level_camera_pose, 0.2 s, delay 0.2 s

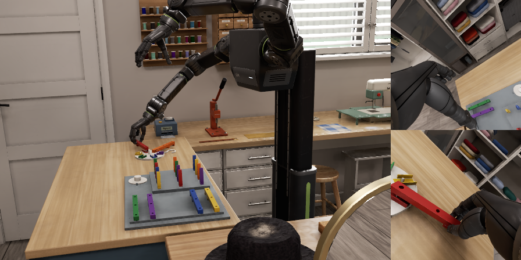R -293 523 1893, -8 99 -12, -91 -12 -40, 12, tips 11 30 105, 18 54 107, 3 55 108, -8 34 56, -18 33 50. L -135 104 1310, 0 100 0, 94 0 35, 81, tips 13 10 103, 18 -89 104, 3 -90 105, -11 -90 102, -24 -88 86. Base. Camera 557, -1 24 97, 100 4 0
R427631723492599488409488460012t500500500i500500500m500500500r500500500l500500500 L466526577500600500594500535081t500500500i500500500m500500500r500500500l500500500 B500500500

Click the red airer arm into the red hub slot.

R427634723492599488409488460000t501509497i500494499m500496499l501500500
